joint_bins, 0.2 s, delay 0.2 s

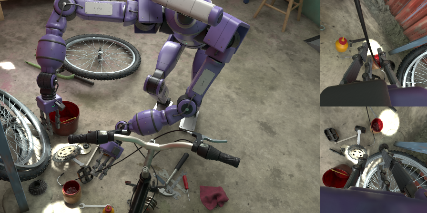R joints 100 100 -91 91 -76 38 -51, 646 -473 364, 20 10 -97, 86 -50 12, 38. L joints 80 4 -62 50 -42 -49 145, 713 -217 211, 86 -20 -47, 21 -71 67, 24. Torso joints 6. Camera 1585 236 1664, -69 -15 -71, -31 95 10

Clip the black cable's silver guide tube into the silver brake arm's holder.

128 128 128 128 128 128 128 76 128 128 128 127 127 128 129 1 128
